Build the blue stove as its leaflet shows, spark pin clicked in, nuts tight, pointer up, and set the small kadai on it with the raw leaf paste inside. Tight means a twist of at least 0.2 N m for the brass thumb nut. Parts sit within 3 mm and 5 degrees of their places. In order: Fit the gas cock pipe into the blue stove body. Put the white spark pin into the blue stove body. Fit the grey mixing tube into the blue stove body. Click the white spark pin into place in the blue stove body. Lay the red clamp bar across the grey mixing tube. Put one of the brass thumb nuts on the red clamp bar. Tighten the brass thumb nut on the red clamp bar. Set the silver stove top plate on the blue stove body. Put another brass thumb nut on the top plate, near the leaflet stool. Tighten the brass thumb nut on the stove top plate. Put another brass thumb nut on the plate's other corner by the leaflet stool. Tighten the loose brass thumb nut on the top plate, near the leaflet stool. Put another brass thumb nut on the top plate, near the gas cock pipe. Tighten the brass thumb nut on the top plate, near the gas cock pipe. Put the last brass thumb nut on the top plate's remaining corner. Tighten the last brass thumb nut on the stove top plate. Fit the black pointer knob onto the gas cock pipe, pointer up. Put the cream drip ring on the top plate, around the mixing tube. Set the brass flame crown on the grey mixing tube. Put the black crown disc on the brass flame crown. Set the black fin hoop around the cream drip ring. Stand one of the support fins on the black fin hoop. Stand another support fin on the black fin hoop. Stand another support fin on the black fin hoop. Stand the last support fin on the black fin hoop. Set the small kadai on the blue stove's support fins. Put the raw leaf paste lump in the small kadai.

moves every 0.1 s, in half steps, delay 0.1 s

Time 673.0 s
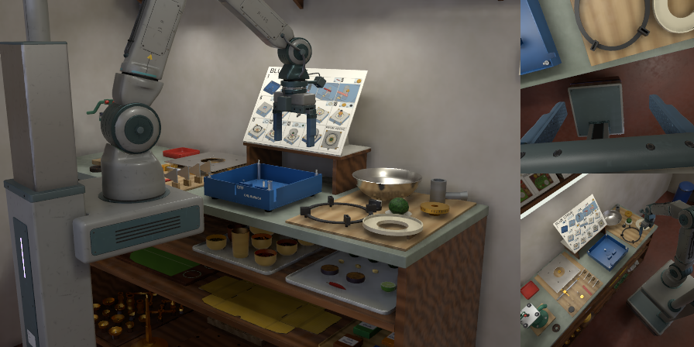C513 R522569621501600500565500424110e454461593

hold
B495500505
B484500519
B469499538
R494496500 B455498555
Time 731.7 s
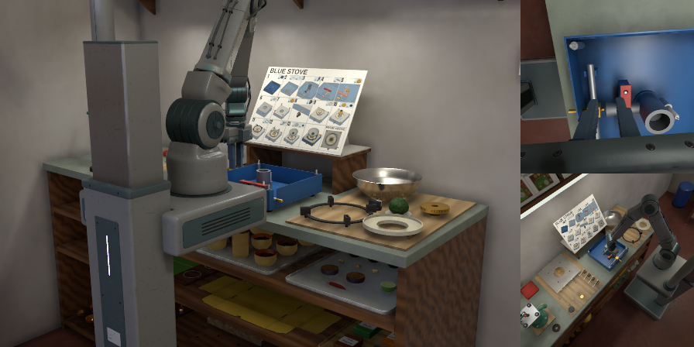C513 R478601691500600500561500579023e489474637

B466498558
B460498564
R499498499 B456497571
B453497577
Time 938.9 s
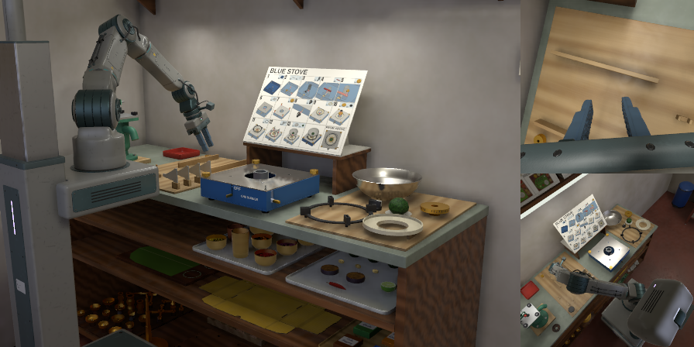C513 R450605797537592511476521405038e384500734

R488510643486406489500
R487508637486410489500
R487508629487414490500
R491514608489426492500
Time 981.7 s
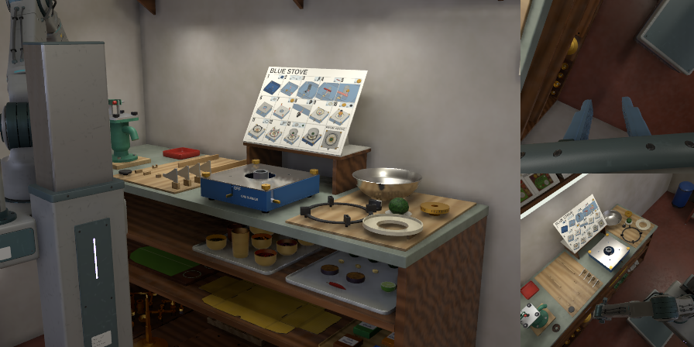C513 R355595706500600500489500401038e350479640

B489499488
B478499473
R504498498 B467500454
B457502437
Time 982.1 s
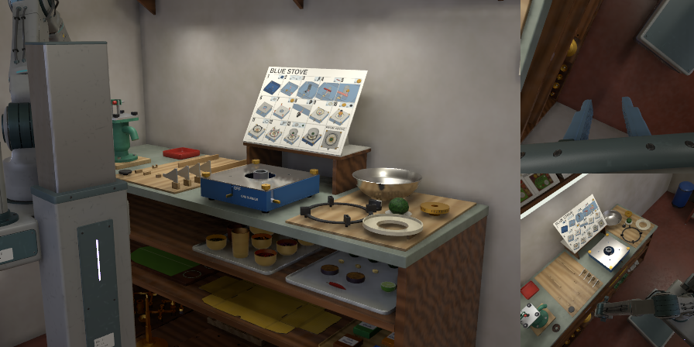C513 R360595703500600500488500401038e354479637

R506500500 B450503425
R504498498 B443505418
B438506414
B435507410
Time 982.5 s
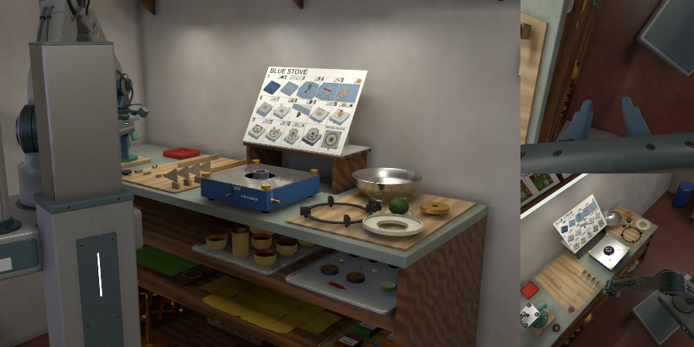C513 R396595689500600500471499404038e379479625

R501500499 B434507412
B434507414
B436507419
B440506425
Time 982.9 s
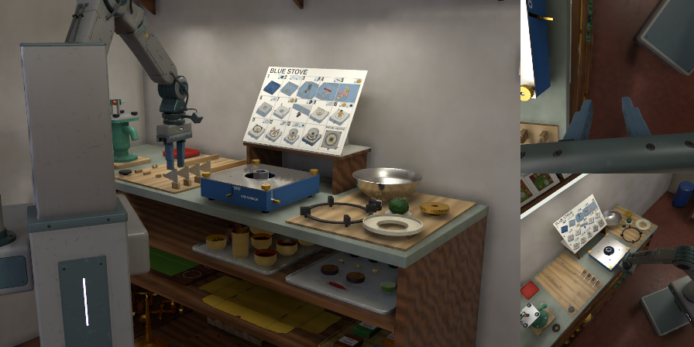C513 R443595660500600500449499414038e410479602

B446505434
R496500502 B453505445
B461504455
B471503469
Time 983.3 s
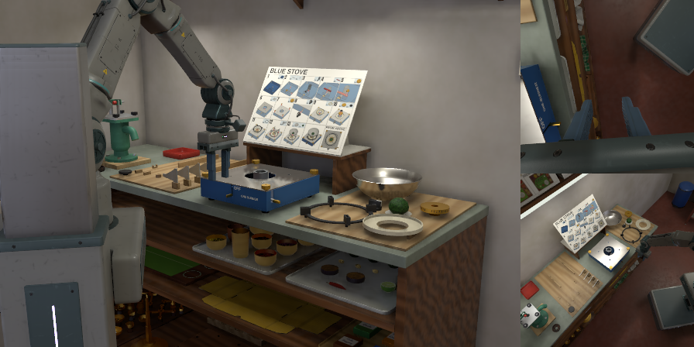C513 R474595627499600500432500426038e431479577

R497500503 B482502484
R496500504 B493502495
B503502494
B513502484
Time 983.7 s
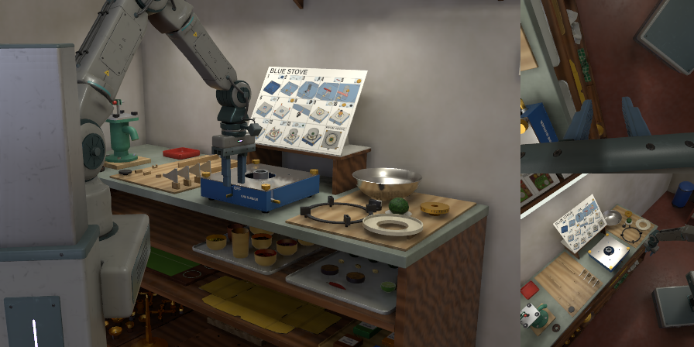C513 R482595614499600500428500431038e436479567

B522501467
R501502501 B530500451
R503502500 B537499438
B544498430
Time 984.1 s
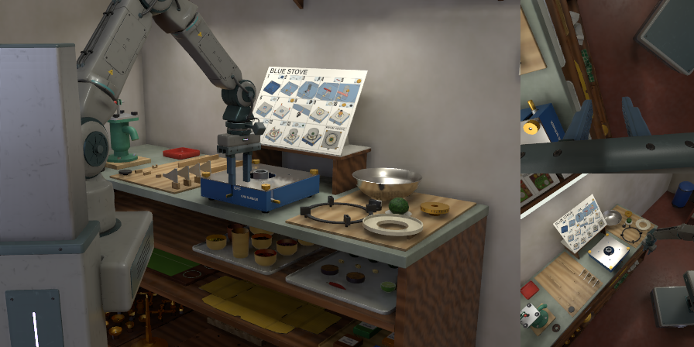C513 R488595618500600500424500435038e439479574

R503500500 B550497422
B556496415
B559495411
B561494409
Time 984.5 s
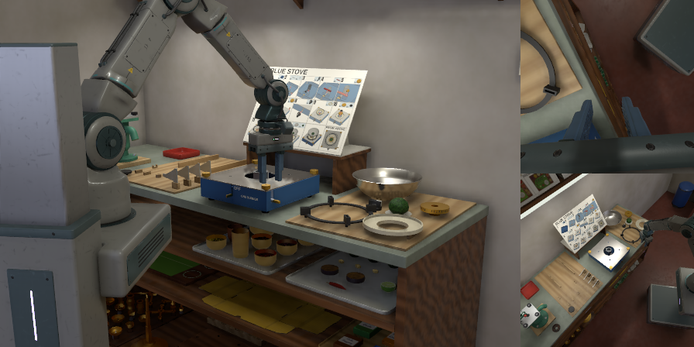C513 R510595621500600500413500450038e453479587

B562494409
B562494412
B561494415
B557494420
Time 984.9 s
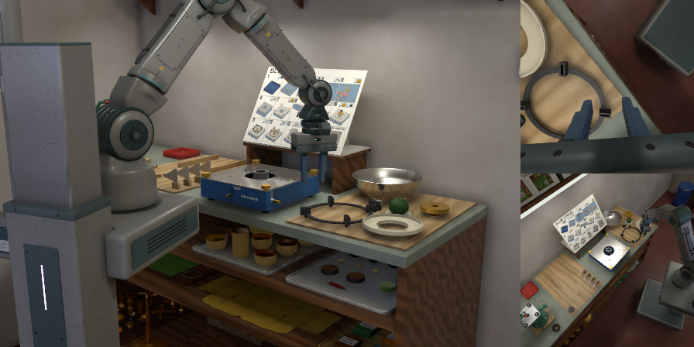C513 R538595619500600500404500473038e474479599

B553495428
B547495438
B540496448
B532497459
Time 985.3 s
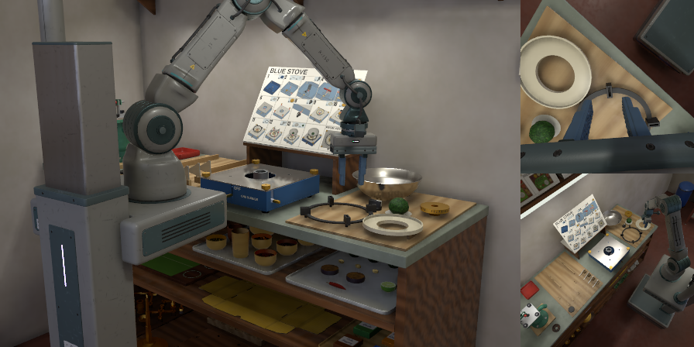C513 R561595612500600500400500494038e495479606

R497500500 B524497473
B516498484
R497498503 B507498494
R499498501
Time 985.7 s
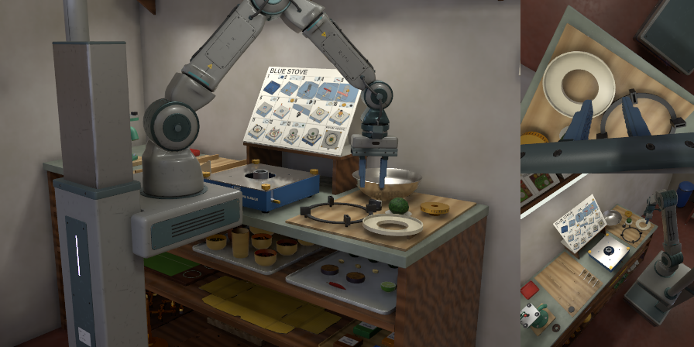C513 R572595607499600500400499504038e505479608

hold
hold
hold
hold
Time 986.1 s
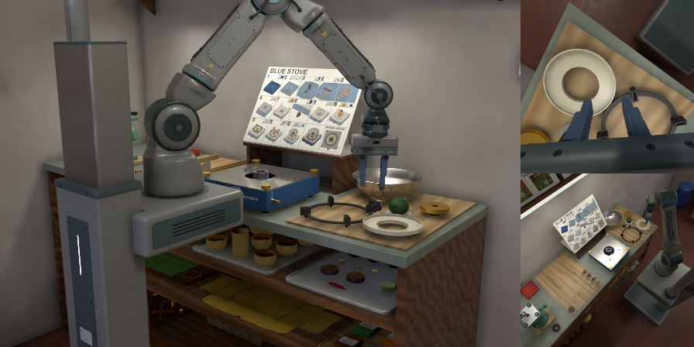C513 R572595608500600500400500503038e505479608

hold
hold
hold
hold
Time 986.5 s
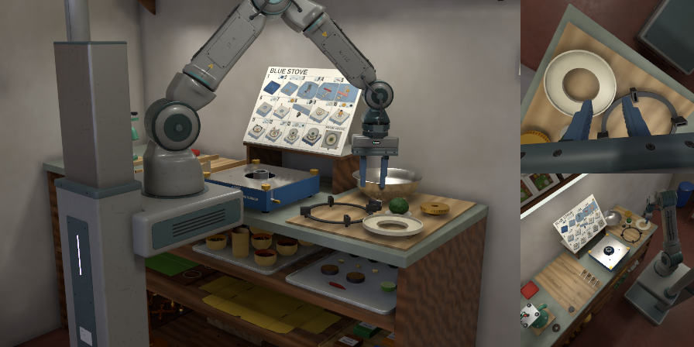C513 R572595608500600500400500504038e505479608

R503504511500476500493 B500500500
R509506522500450500500
R512508531500430500500
R512510534500422500500
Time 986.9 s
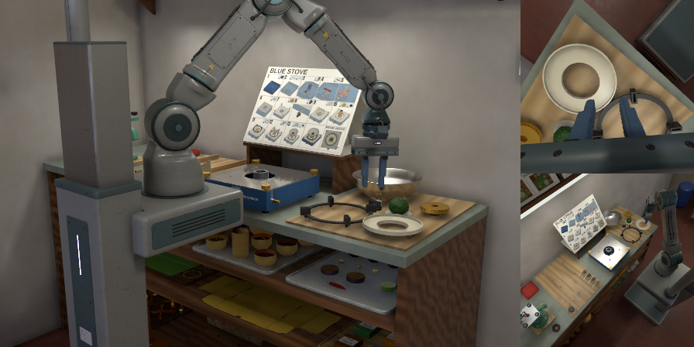C513 R573595610500600500401500487031e506479608

R511510535500418500500
R512510537503416500500
R511510535503416500500
R512510534500418500500
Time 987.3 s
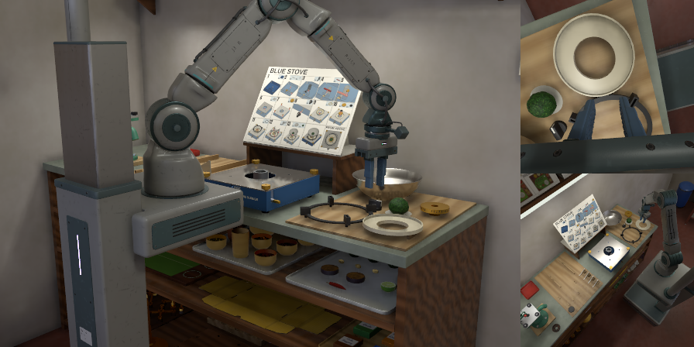C513 R575597617500600500424500435031e509481607

R512510534500418500500
R511510532500418500500
R511510529503418500500
R511508532503418500500
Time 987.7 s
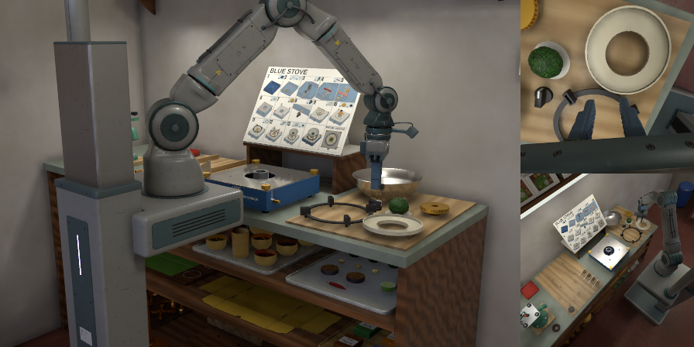C513 R577600624499600500474499403031e513485605

R511508532500418500500
R511508529500418500500e519518485
R511508529501416499500
R511510529501418499500
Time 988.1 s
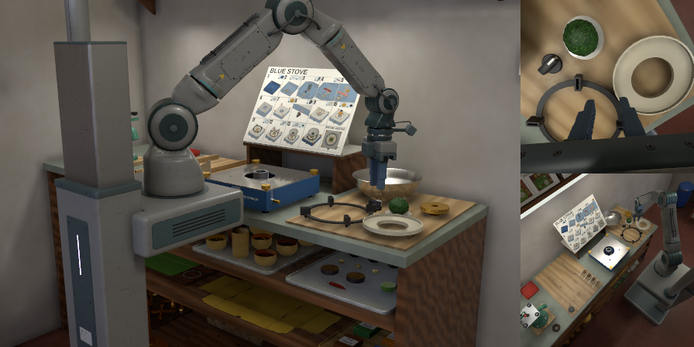C513 R580601631499600500533500405031e517488603

R509508531500418500500
R509508531501418501500
R511508529503418500500
R511510529506418500500
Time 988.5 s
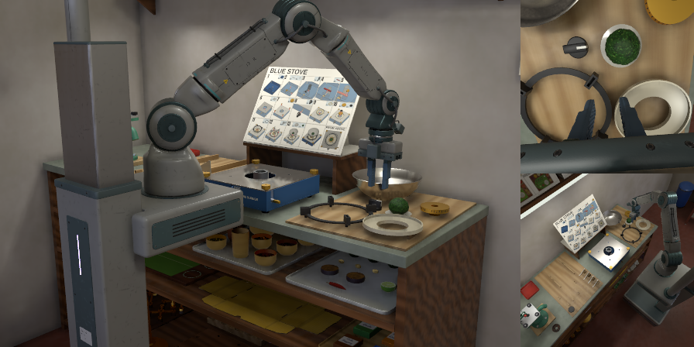C513 R582603637499600500580500440031e521492601

R508510532510418501500
R508508535517420505500
R508508538526422508500
R507508539531424511500
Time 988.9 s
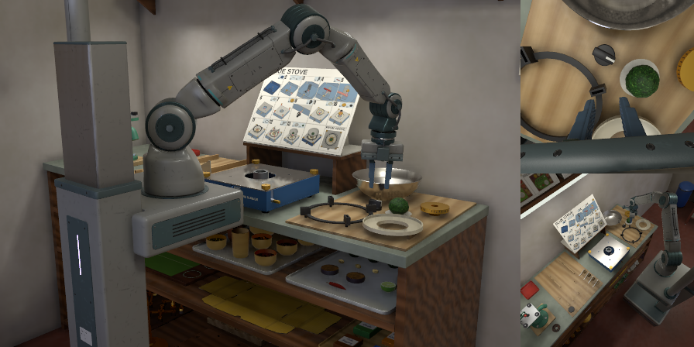C513 R584605643496600506600504495031e526499596

R505508541537428513500
R502506541541432517500
R502506541546434522500
R502506538546436522500
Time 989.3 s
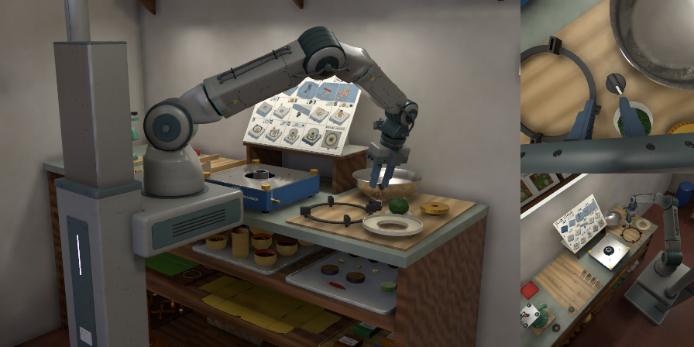C513 R585607652479595524588507547031e535514588

R501516528537450516500
R499522518524468512500
R499516510511484505500
R500508506504494501500
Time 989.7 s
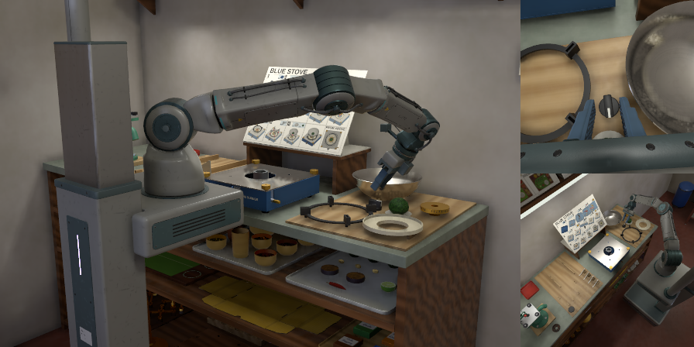C513 R585609657457583536565501576031e541534589

hold
hold
hold
Re497490506
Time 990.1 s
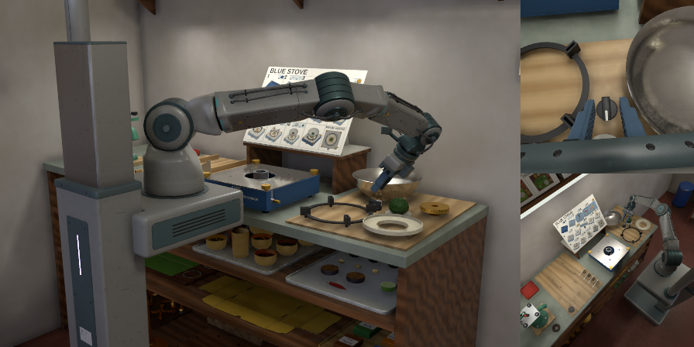C513 R585611658455582536563500578031e541536590

R499500499e496478518
Re494472527
Re492472531
Re494476536
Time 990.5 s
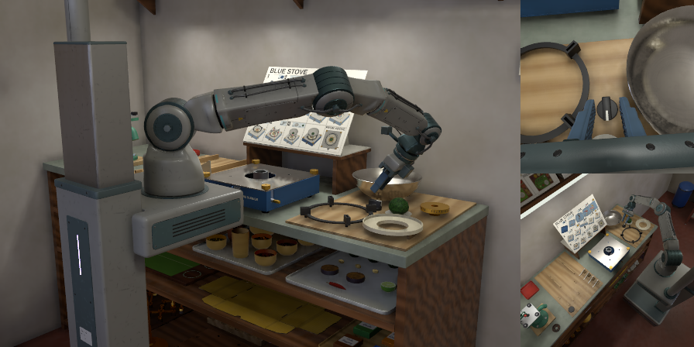C513 R585610658455582536563500578031e540533594

R501500499e492478534
Re492482537
Re491484536
Re492488531
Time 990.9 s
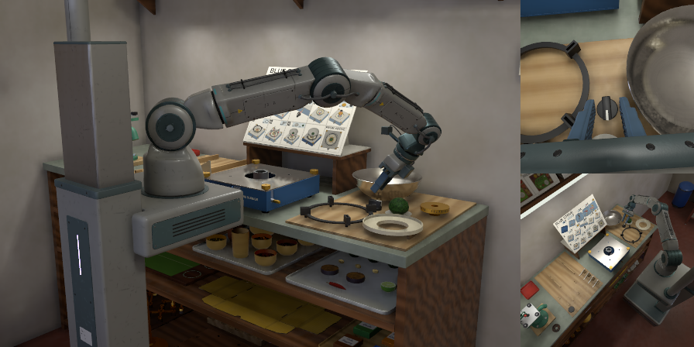C513 R585610658455582536563500578031e539528601

hold
hold
hold
R497524497
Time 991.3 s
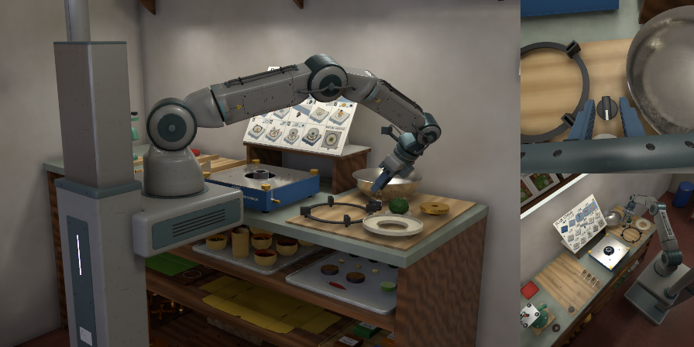C513 R585610658455582536563500578031e538526604

R496546496499502501500
R496552496
R499540499
R500528500
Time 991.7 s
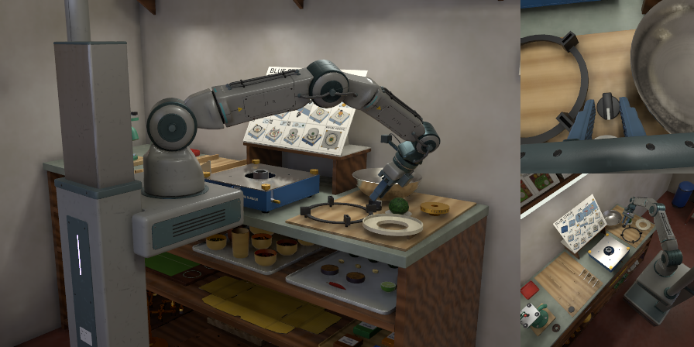C513 R584618657455582536563501577031e539530604

R500518500
R500508500
hold
R500500500500500500468
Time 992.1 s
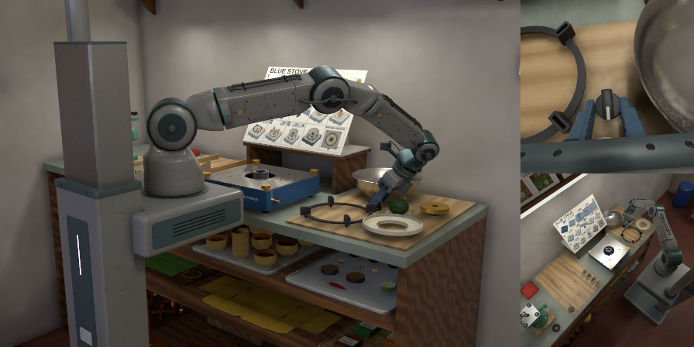C513 R584622657455582536563501577031e539533605

hold
hold
hold
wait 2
R500470500
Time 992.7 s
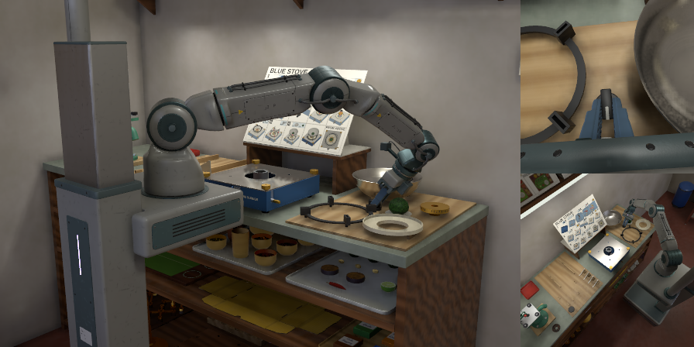C513 R584622657455582536563501577013e539533605

R494442503
R468434516
R434448531
R410464544
